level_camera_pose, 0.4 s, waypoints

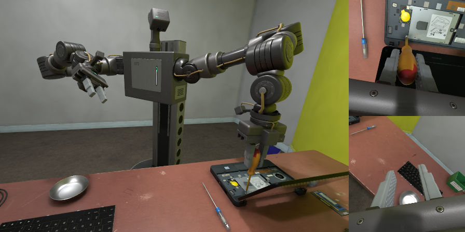R -244 114 514, 54 46 -71, -43 -57 -70, 36. L 239 259 392, 0 100 0, 99 0 16, 25. Camera 389, 2 32 95, 100 -5 0
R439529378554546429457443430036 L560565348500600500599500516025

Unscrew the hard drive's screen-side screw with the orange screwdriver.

L560565348500600500597500477000
